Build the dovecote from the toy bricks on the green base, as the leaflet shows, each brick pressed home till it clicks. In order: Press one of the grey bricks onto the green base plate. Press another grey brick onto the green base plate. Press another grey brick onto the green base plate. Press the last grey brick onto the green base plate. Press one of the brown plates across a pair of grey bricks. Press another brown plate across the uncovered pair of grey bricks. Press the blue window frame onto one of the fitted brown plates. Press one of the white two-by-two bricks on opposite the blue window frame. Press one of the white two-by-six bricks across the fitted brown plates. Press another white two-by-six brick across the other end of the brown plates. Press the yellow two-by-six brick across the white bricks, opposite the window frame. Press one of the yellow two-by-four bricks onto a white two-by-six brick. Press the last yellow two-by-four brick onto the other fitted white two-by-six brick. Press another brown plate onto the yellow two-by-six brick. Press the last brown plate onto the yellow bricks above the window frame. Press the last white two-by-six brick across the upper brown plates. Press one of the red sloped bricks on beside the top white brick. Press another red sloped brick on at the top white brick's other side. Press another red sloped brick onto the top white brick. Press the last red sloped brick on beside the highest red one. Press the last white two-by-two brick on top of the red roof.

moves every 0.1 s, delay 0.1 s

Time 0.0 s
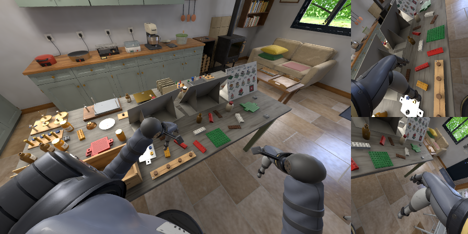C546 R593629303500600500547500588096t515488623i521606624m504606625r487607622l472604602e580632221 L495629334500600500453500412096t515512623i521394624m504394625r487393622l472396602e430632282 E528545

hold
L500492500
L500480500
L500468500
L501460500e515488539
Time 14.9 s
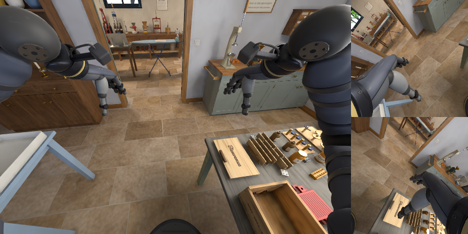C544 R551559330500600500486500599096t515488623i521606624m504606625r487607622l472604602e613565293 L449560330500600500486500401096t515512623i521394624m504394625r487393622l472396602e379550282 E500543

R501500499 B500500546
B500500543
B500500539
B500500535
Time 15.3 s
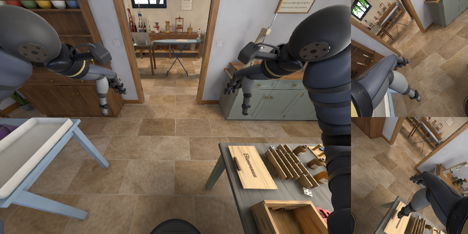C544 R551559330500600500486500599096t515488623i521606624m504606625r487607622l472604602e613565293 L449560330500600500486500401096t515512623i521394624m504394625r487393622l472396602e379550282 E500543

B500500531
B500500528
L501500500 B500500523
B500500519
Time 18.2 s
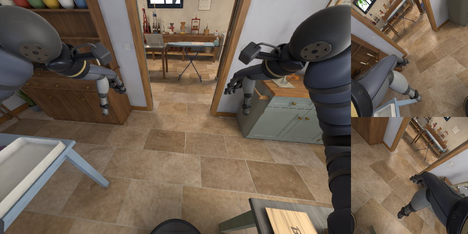C544 R551559330500600500486500599096t515488623i521606624m504606625r487607622l472604602e613565293 L449560330500600500486500401096t515512623i521394624m504394625r487393622l472396602e379550282 E500543

B567500493
B564500493
B560499492
B555499493
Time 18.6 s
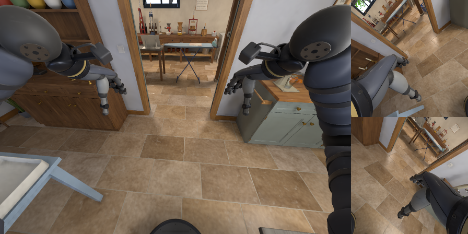C544 R551559330500600500486500599096t515488623i521606624m504606625r487607622l472604602e613565293 L449560330500600500486500401096t515512623i521394624m504394625r487393622l472396602e379550282 E500543

B549500495
B543500496
B537500495
B530500496
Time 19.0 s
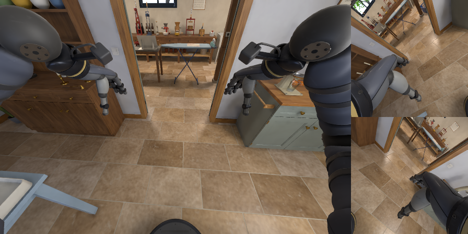C544 R551560330500600500486500599096t515488623i521606624m504606625r487607622l472604602e613565294 L449560330500600500486500401096t515512623i521394624m504394625r487393622l472396602e379550284 E500543

B523500498
B515500498
B507500498
B504500497
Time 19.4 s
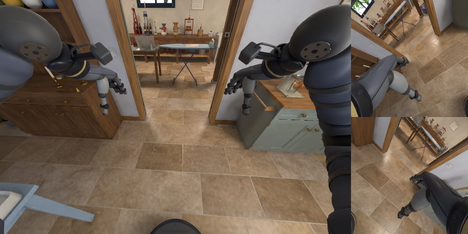C544 R551560330500600500486500599096t515488623i521606624m504606625r487607622l472604602e613565292 L449560330500600500486500401096t515512623i521394624m504394625r487393622l472396602e379550281 E500543

B506500493
B511500487
B517499480
R502502504 B524499473
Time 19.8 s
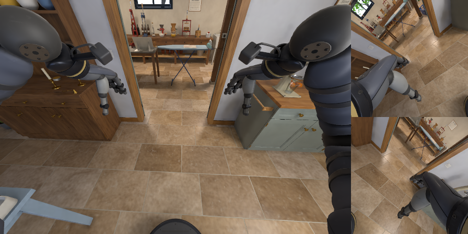C543 R551559330500600500486500599096t515488623i521606624m504606625r487607622l472604602e613565294 L449559330500600501486501401096t515512623i521394624m504394625r487393622l472396602e379550283 E500543

L502501504 B529499467
B534499462
L501500500 B539498455
L501500500 B544498449
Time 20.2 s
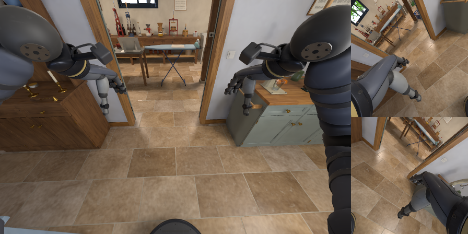C544 R552559330500600500486500599096t515488623i521606624m504606625r487607622l472604602e613565293 L449560330500600500486500401096t515512623i521394624m504394625r487393622l472396602e379550282 E500543

B549497445
R502501502 B553497441
B557497436
B560496432
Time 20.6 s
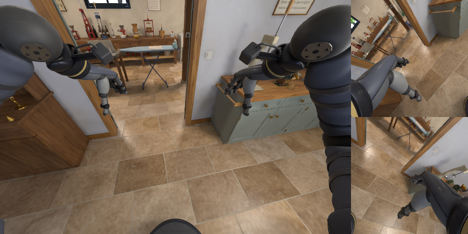C544 R552559330500600500486500599096t515488623i521606624m504606625r487607622l472604602e614565293 L450560330500600500486500401096t515512623i521394624m504394625r487393622l472396602e379550283 E500543

B563496427
B566495425
B569495422
R502501501 L502500501 B571494419
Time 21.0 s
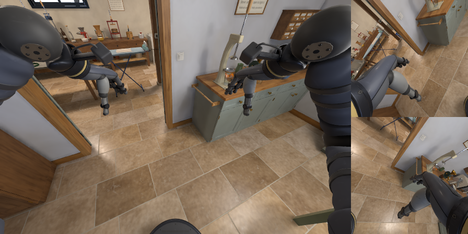C543 R552559330500600500486500599096t515488623i521606624m504606625r487607622l472604602e616565293 L450560330500600500486500401096t515512623i521394624m504394625r487393622l472396602e382550290 E500543

B572494418
B573494418
B573494418
L502499499 B573494416
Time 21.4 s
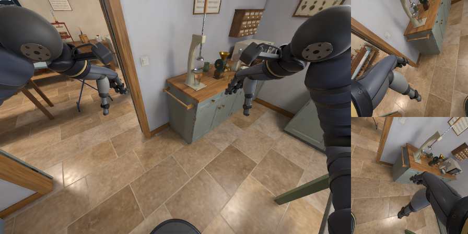C544 R552559330500600500486500599096t515488623i521606624m504606625r487607622l472604602e616565293 L450560330500600500486500401096t515512623i521394624m504394625r487393622l472396602e382550290 E500543

B573494417
B573494418
B572494419
B570494421
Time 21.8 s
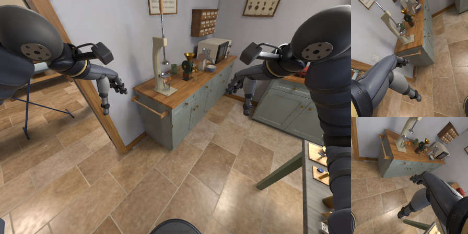C544 R552559330500600500486500599096t515488623i521606624m504606625r487607622l472604602e616565293 L450560330500600500486500401096t515512623i521394624m504394625r487393622l472396602e382550290 E500543

B568494424
B565495427
B562495431
B559495434
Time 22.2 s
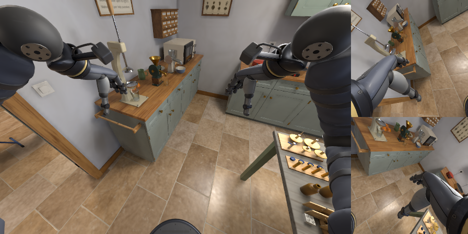C544 R552559330500600500486500599096t515488623i521606624m504606625r487607622l472604602e614565292 L450560330500600500486500401096t515512623i521394624m504394625r487393622l472396602e379550282 E500543

B555496438
B551496445
B547497450
R500499498 B543497456
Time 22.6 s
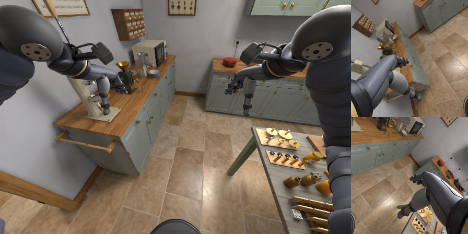C544 R552560330500600500486500599096t515488623i521606624m504606625r487607622l472604602e613565292 L450560330500600500486500401096t515512623i521394624m504394625r487393622l472396602e379549282 E500543

L499499498 B537498462
B532498468
B527499475
B522499481
